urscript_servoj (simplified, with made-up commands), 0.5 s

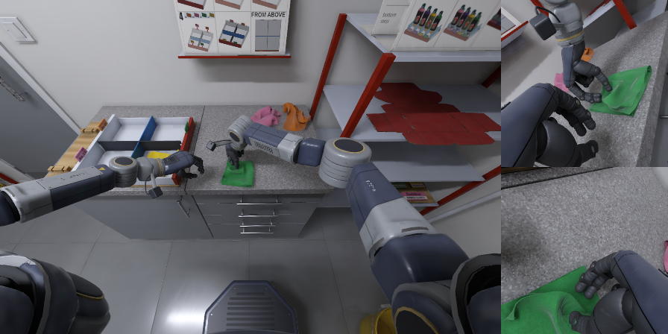R joints -4 73 -90 44 67 -58 28, 597 66 27, -22 -11 -97, 88 41 -25, 24, tips 15 28 124, 24 66 125, 6 66 125, -10 40 67, -21 39 60. L joints 66 84 -121 90 -14 19 85, 515 201 77, 24 -29 -93, -59 71 -38, 12, tips 15 -33 124, 24 -60 125, 6 -60 125, -10 -40 66, -22 -39 60. Torso joints 651. Base. Head 0 52. Camera 110 2 635, 61 0 -79, 0 -100 0
right: servoj([-0.0757, 1.2808, -1.5673, 0.7593, 1.1729, -1.0092, 0.4926])
right: rq_move(192)
right: set_thumb([0.015, 0.028, 0.124])
right: set_index([0.024, 0.066, 0.125])
right: set_middle([0.006, 0.066, 0.125])
right: set_ring([-0.010, 0.040, 0.067])
right: set_little([-0.021, 0.039, 0.060])
left: servoj([1.1462, 1.4619, -2.1084, 1.5743, -0.2429, 0.3297, 1.4824])
left: rq_move(224)
left: set_thumb([0.015, -0.033, 0.124])
left: set_index([0.024, -0.060, 0.125])
left: set_middle([0.006, -0.060, 0.125])
left: set_ring([-0.010, -0.040, 0.066])
left: set_little([-0.022, -0.039, 0.060])
set_torso([0.651])
set_base([0.000, 0.000, 0.0000])
set_head([-0.0004, 0.9076])

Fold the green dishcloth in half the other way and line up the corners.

right: servoj([-0.0358, 1.2665, -1.5853, 0.8334, 1.1263, -0.9766, 0.5502])
right: rq_move(218)
right: set_thumb([0.015, 0.032, 0.124])
right: set_index([0.024, 0.061, 0.125])
right: set_middle([0.006, 0.061, 0.125])
right: set_ring([-0.010, 0.040, 0.066])
right: set_little([-0.021, 0.039, 0.059])
left: rq_move(225)
left: set_little([-0.021, -0.039, 0.060])
set_base([0.000, 0.000, -0.0002])
